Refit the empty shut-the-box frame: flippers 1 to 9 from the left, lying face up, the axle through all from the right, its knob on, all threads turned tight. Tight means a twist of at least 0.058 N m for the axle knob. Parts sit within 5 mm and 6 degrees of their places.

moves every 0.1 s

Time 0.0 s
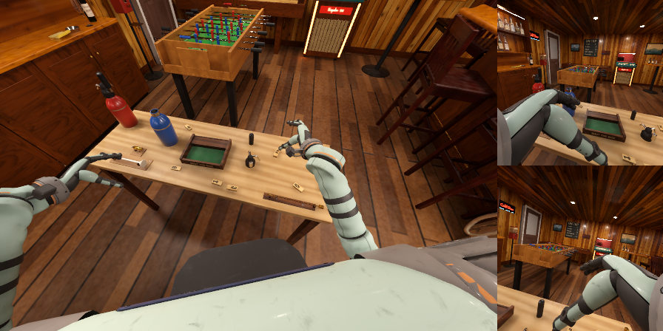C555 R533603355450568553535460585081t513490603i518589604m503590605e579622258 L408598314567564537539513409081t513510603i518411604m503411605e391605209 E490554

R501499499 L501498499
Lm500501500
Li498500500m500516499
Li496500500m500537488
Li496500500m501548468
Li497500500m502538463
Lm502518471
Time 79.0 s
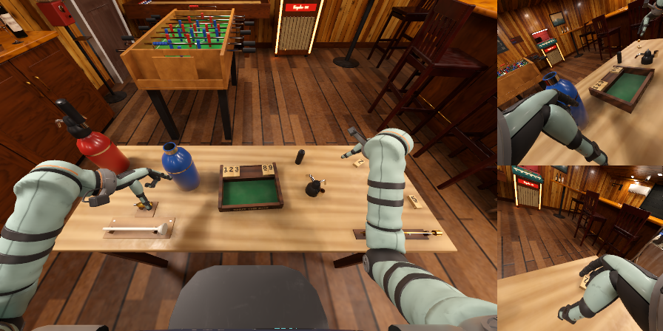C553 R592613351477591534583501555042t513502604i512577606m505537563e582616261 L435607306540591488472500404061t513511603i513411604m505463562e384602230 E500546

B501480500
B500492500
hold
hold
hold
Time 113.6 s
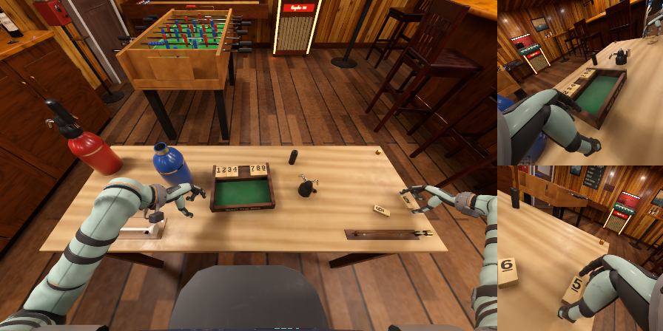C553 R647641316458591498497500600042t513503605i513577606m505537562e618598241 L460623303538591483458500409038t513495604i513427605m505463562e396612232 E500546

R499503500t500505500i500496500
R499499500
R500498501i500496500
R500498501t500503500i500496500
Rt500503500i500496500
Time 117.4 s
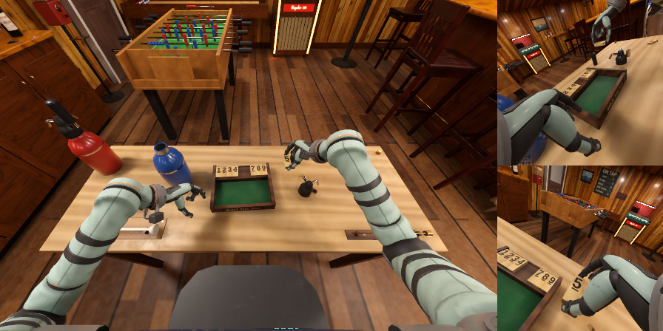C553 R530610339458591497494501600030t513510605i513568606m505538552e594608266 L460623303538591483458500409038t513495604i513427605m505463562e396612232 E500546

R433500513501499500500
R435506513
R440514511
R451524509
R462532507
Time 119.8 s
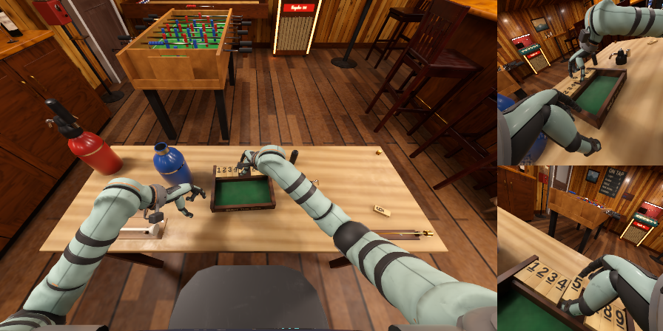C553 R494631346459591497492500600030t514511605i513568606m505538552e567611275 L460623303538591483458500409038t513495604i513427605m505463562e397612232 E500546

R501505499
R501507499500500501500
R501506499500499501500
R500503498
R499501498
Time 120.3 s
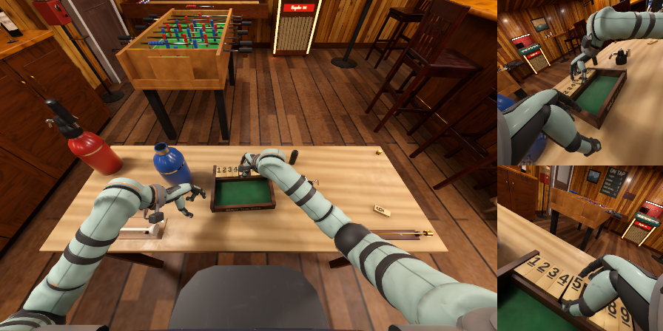C553 R494634346458591497491500600030t513511604i513568606m505538552e567612274 L460623303538591483458500409038t513495604i513427605m505463562e397612232 E500546

R497500499t500509499i501491499
Rt500503500i500497500
R500499499t500499500i500501500
Rt500499500i500501500
R501499498t500498500i500502500
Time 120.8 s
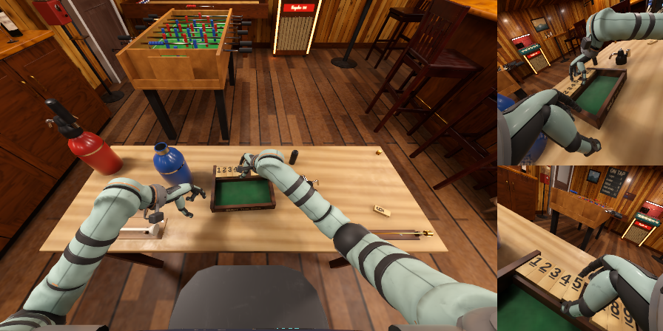C553 R493635345458591497491500600032t513509604i513570606m505538552e567612274 L460623303538591483458500409038t513495604i513427605m505463562e397612232 E500546

R501499497t500498500i500502500
R501499497t500496500i500504500
R501499497i500503500m500500501
R501499496m500499503
Rm500500505
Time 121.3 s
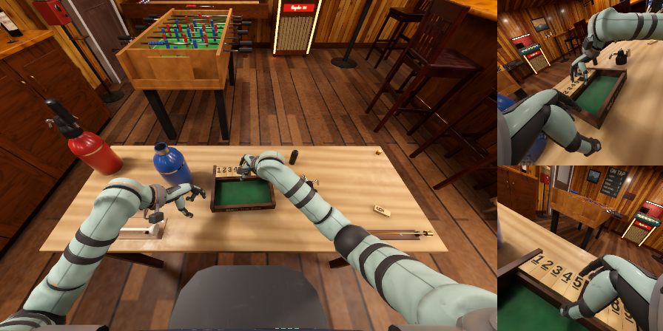C553 R493635344458591497491500600038t513505604i513574606m505537553e567613273 L460623303538591483458500409038t513495604i513427605m505463562e397612232 E500546

R500498498m500500505
Ri500499500m500500504
Rm500499503
hold
hold
R501497500
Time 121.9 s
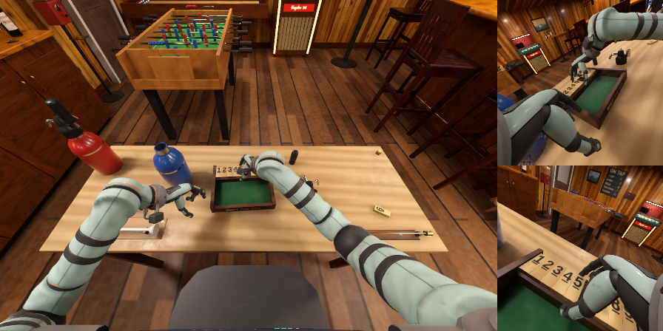C553 R493635344458591497491500600038t513505604i513574606m505536560e567613273 L460623303538591483458500409038t513495604i513427605m505463562e397611232 E500546

R501495502i500498500
R501488502i500499500
R501483500t499497500i500503500m500500501
R501485499m500500502
R501486499
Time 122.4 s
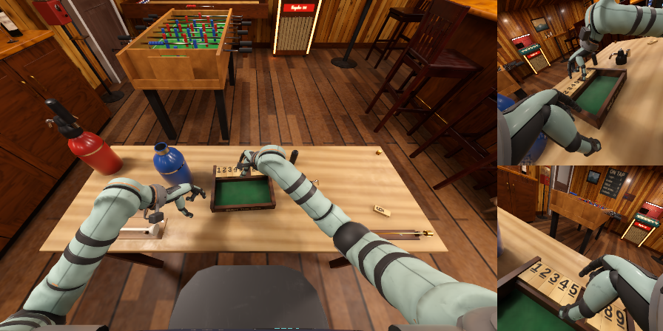C553 R493629345458591497491500600041t513503604i513576606m505536561e567612275 L460623303538591483458500409038t513495604i513427605m505463562e397612232 E500546

R501478499t500499500m500500502
R503468498
R510463496500498500500
R519464494500496500500
R533474490500493500500
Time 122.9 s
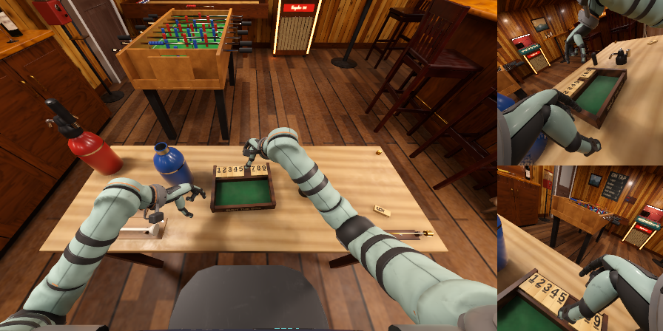C553 R497614343458591495489500599042t513502604i513576606m505536562e569609278 L460623303538591483458500409038t513495604i513427605m505463562e397612232 E500546

R547485486500490500500
R558493483500488500500
R563497481500487500500
R565499480499486500500
R566500481499486500500e548490472
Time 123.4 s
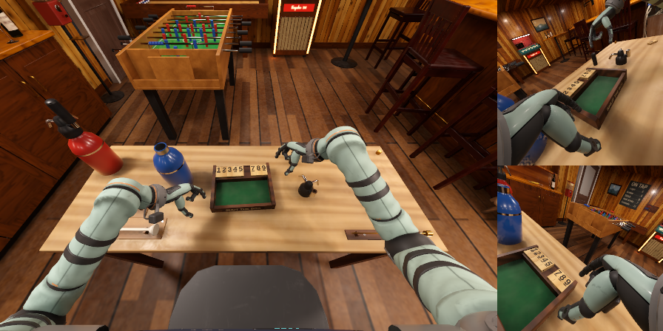C553 R532610333461591486464499593042t513502604i513576606m505536562e595606269 L460623303538591483458500409038t513495604i513427605m505463562e396612232 E500546

R565499481499486500500e542489470
R565499480499486499500e538486471
R565500481500486499500e533484472
R565500481500486500500e529483474
R565499480499486500500e526481477
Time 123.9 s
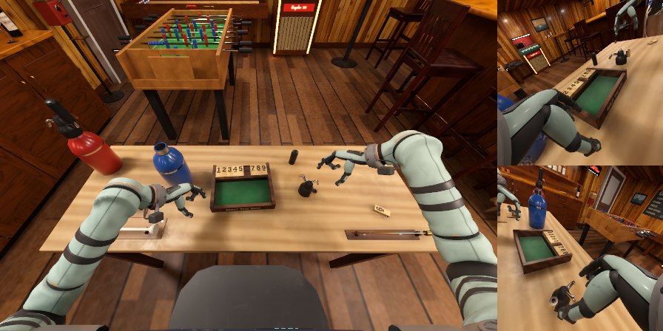C553 R564610324465591477443499582042t513502604i513576606m505536562e614599252 L460623303538591483458500409038t513495604i513427605m505463562e396611232 E500546

R565499480499486500500e523480481
R565501481499486499500e520479485
R565505481499486499500e516480489
R564514481500486500500e512484492
R561524481500487500500e507489497
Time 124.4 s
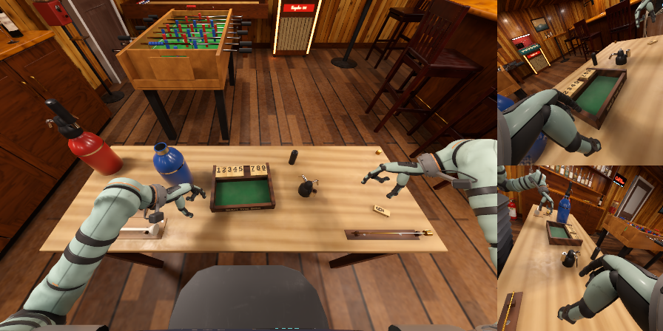C553 R603615313473591468422499562042t513502604i513576606m505536562e624589244 L460623303538591483458500409038t513495604i513427605m505463562e396612232 E500546

R553533483499489499500e501497503
R543538486499491498500
R529537490500493498500
R515530494500496499500
R506519497
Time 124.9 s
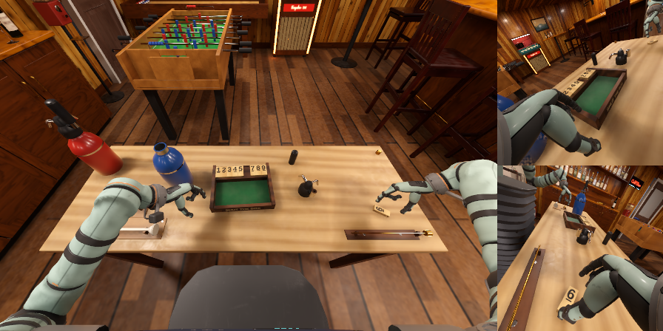C553 R620633308477591464414499552042t513502604i513576606m505536562e622591247 L460623303538591483458500409038t513495604i513427605m505463562e396612232 E500546

R501509498
hold
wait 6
R499498499
hold
hold
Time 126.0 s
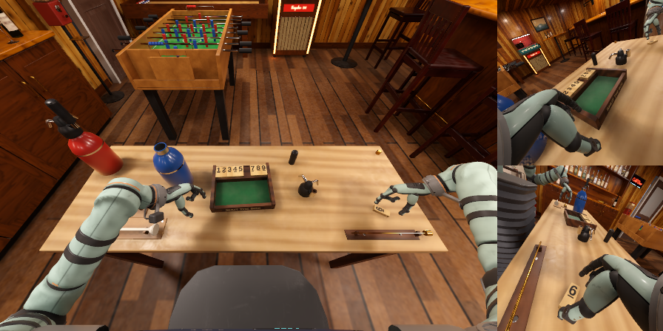C553 R620634308478591464415500552042t513502604i513576606m505536562e622592248 L460623303538591483458500409038t513495604i513427605m505463562e396612232 E500546

R498502499
R498506500
R498510500500499500500
R498513499
R499511499
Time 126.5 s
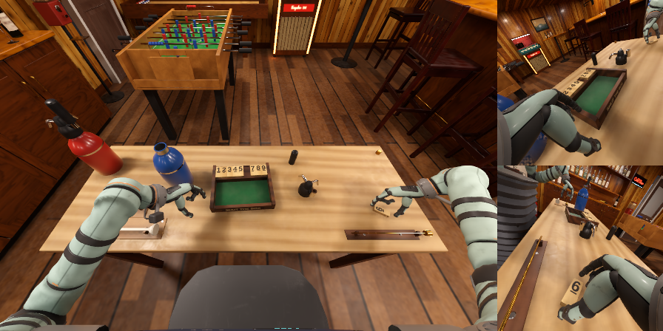C553 R620640308478591464414500551042t513502604i513576606m505536562e620594249 L460623303538591483458500409038t513495604i513427605m505463562e396612232 E500546

R499507500500500499500t500503500i500498500
R498503500t500505500i500496500
Rt500505500
R498499500t500505500i500496500
Rt500504500i500496500
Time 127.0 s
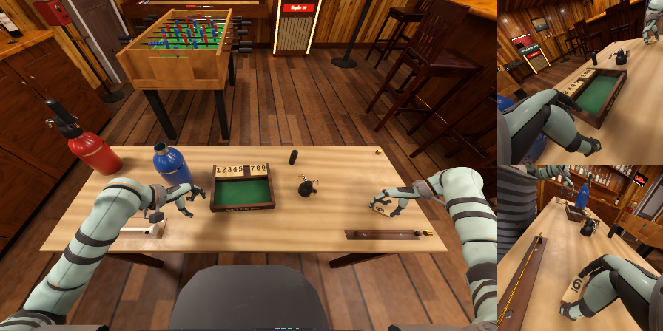C553 R619642308479591464414500551034t513507604i513572606m505536562e619595250 L460623303538591483458500409038t513495604i513427605m505463562e396612232 E500546

R499498500t500504500i500496500
Rt500504500i500496500
Rt500504500i500496500
R499498499t500503500i500497500
Rt501507500i501493500m500500498
Rt501511499i501489499m500500497
hold
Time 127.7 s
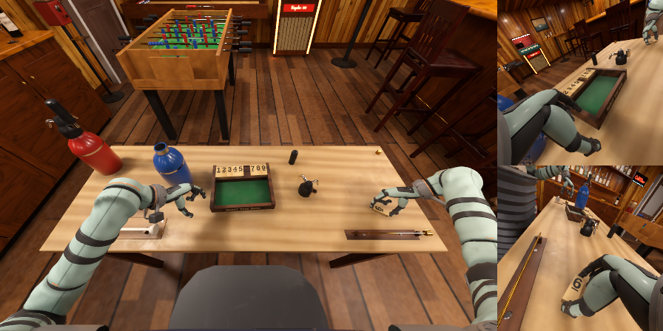C553 R619642309479591464414500551030t513510604i513569606m505536562e619595250 L460623303538591483458500409038t513495604i513427605m505463562e396612232 E500546

R499496499t501512499i501488499m500500497
R499493499m500500497
R500489499
R499487499t500512499m500500497
R499488499
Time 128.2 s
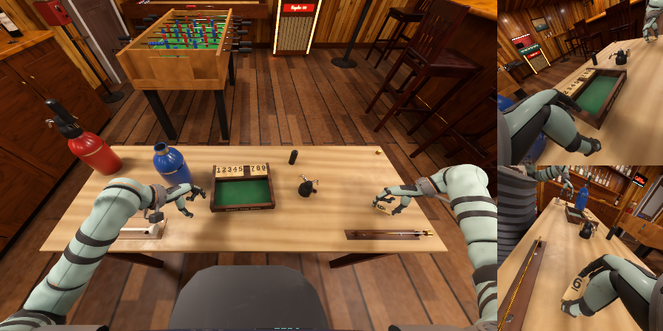C553 R619639309479591464414501551029t513510605i513568606m505536557e620593249 L460623303538591483458500409038t513495604i513427605m505463562e396612232 E500546

R500489499
R499480499m500500498e504495498
R497469499
R492459501500501500500
R484454504500503501500t501511499m500501499
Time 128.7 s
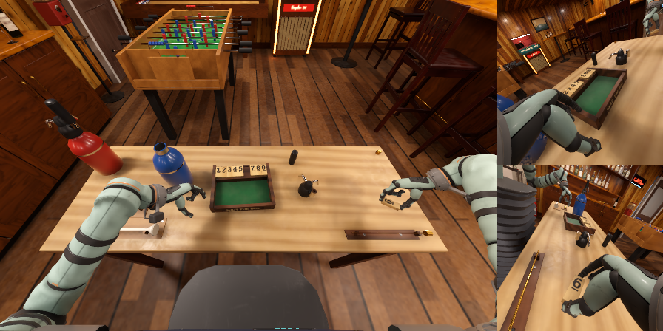C553 R618625309479591464414501552029t512511605i513568606m506536554e624588247 L460623303538591483458500409038t513495604i513427605m505463562e396612232 E500546

R471458508500507501500
R458466512500510501500e500501498
R448478516500512501500e493512502
R441489518500514501500e489518506
R438495519500515501500e485521509
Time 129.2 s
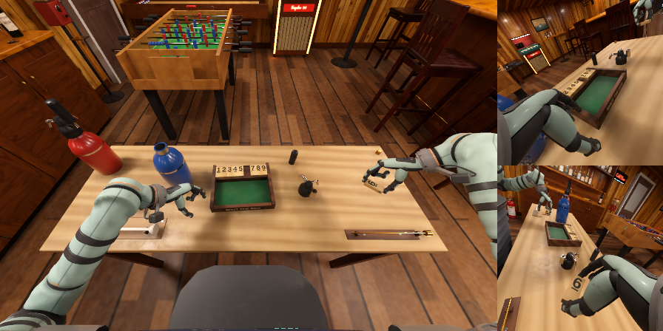C553 R594610316473591468426501567030t513511605i513568606m506537553e624589246 L460623303538591483458500409038t513495604i513427605m505463562e396611232 E500546

R437498519501515501500e482521512
R437498519501514501500e480520516
R437498519501514501500e477520520
R438499519501515500500e475519523
R437498519501515500500e472517525
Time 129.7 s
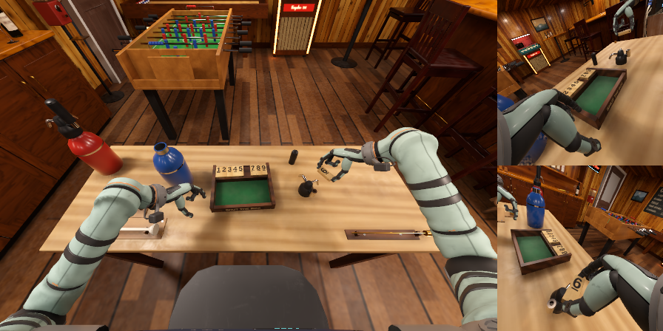C553 R560610327466591477446501584030t513511605i513568606m506537553e613599256 L460623303538591483458500409038t513495604i513427605m505463562e396611232 E500546

R437498519501515501500e468515528
R437499519501515501500e463513529
R437500519501515501500e458512530
R437501519501515500500e453511529
R438508519501514500500e449512524
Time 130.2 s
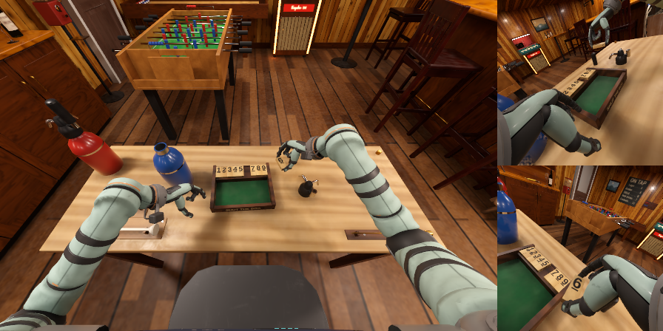C553 R525611338460591487472501596030t513511605i513568606m506537553e593605272 L460623303538591483458500409038t513495604i513427605m505463562e396612232 E500546

R440515518501514500500e447512517
R448525515501512500500t502512499m500501499
R458531512501510500500
R472531507501507500500
R485526503
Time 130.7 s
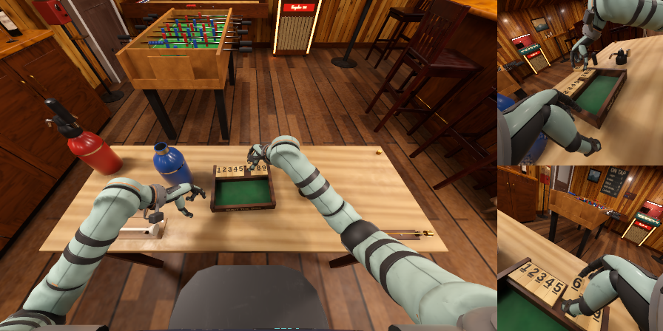C553 R500624345459591495491501600030t514511605i513568606m505538553e571611275 L460623303538591483458500409038t513495604i513427605m505463562e397611232 E500546

R494517501501501500500
R499508500501501500500
R501503499
hold
hold
